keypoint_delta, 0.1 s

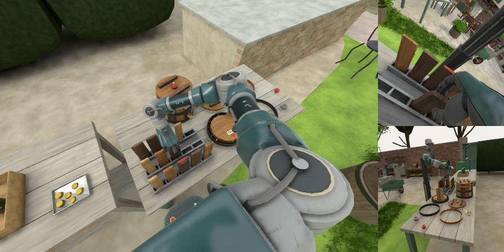R -81 639 285, 0 100 1, 52 0 -85, 31, tips 14 24 124, 24 70 125, 6 70 125, -10 40 66, -22 39 60. Base. Head -31 58. Camera 835, 0 85 53, 100 0 0

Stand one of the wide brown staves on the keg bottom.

R500500500503500495497500505t501505500i500495500m500495500r500500500l500500500 B500500500
